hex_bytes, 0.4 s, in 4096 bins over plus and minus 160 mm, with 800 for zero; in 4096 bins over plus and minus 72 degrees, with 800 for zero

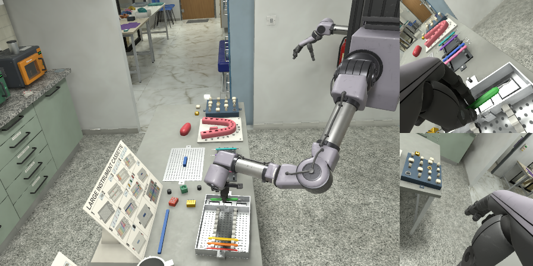R 594 614 1902, 0 100 0, -81 0 58, 96, tips 15 -12 123, 26 105 124, 5 106 125, -16 106 122, -40 102 103. L 33 871 970, 0 100 3, -13 3 -99, 6, tips 15 -36 125, 21 -57 125, 5 -57 125, -12 -43 56, -28 -40 51. Base. Camera 946, -4 50 87, 100 8 0

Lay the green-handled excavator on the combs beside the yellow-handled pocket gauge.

800800800800800800000800800800800800800800800800800800800800800800837D0E7FD7DF800826FFF800800800800800800800800800800800800800800800800800800
